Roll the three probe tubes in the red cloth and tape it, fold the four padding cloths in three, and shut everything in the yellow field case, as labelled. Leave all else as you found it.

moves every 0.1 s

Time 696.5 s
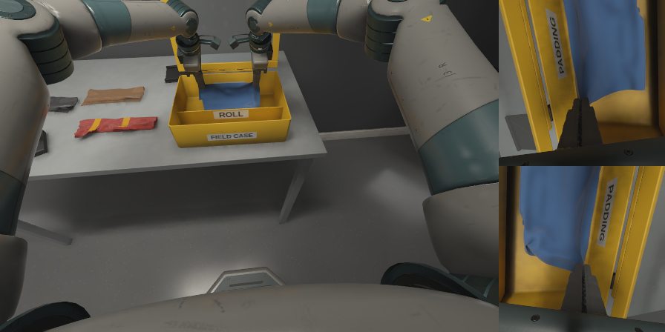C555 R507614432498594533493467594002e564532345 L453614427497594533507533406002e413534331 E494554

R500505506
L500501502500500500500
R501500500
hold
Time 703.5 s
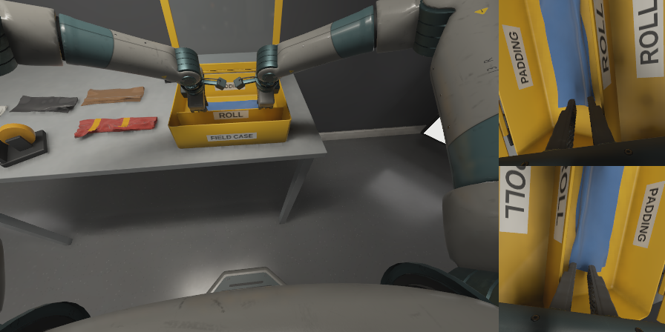C555 R511623408497587549493451587021e583527342 L457623404496587549507549413021e398526325 E494554

R501478491 L501479492
R501483494496500500503 L500483495497500500500
R501485495495500500500 L499484496495500499500
R502480495492500499504 L497480494492500499507
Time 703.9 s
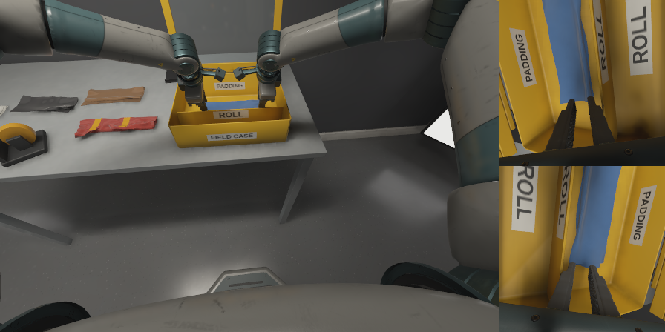C555 R511617407497589545493455589024e584524341 L457617402496589545507545411022e397523324 E494554

R504470493487500499500 L494470492487500499500
R505460492483500498503 L492460490482499499500
R506453493479499498500 L490453491479499498500
R505451495478498498500 L490452492478499498503
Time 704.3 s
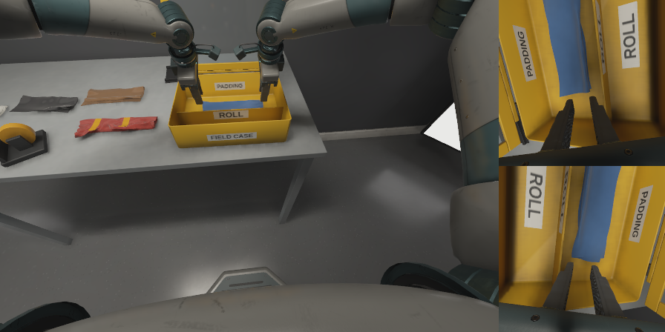C555 R513609405498594533493466594031e584519340 L455608401497594533508533406029e397519323 E494554

R503458498480498499500 L491459493480499498500
R502468499484498499500 L493468495484499498500
R501480500 L496480497
L498489498
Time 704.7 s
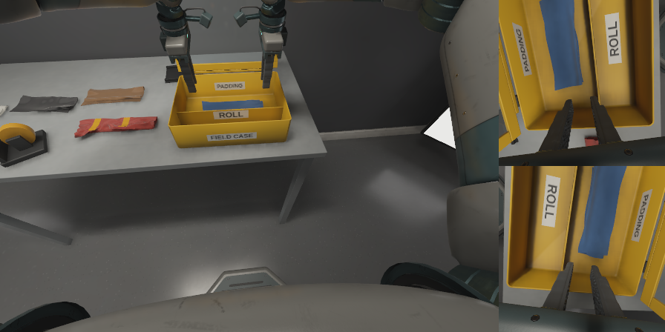C555 R514596405499599513491487599031e579518340 L452596399499599513509513401032e401517323 E494554

R500495499498500500500
hold
hold
hold
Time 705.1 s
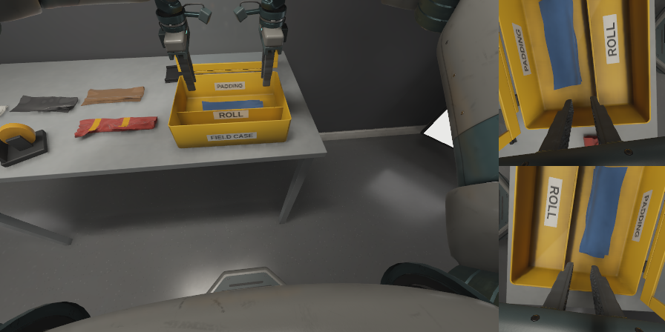C555 R514594405499599510491490599031e578518340 L452595399499599511509511401032e401517324 E494554

hold
hold
L499499499
hold
R500500499 L499499500
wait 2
